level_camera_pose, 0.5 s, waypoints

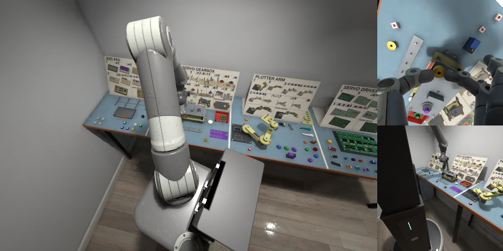R -59 759 651, -2 100 5, -30 -5 95, 17, tips 0 -23 158, 30 94 176, 0 17 161, -30 96 176. Base. Head -64 56. Camera 873, 0 83 56, 100 0 0
R485690413498600505470495595017t500500500i500500500m500500500r500500500 B500500500 E500500

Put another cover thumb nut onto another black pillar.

R485692413499600505470495595001t500504498m500494497
